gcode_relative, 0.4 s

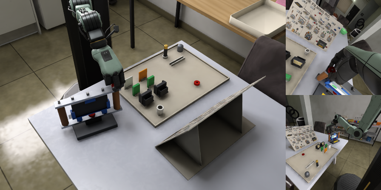R 577 188 954, 0 1 -100, 88 48 0, 18, tips 19 37 148, 31 74 149, 7 74 149, -13 51 67. Base. Camera 1455 265 1778, -70 3 -71, 4 100 1

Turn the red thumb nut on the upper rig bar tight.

G91 G1 X-0.6 Y-0.4 Z0.3 A-0.2 B0.2 C-7.9 S3.6
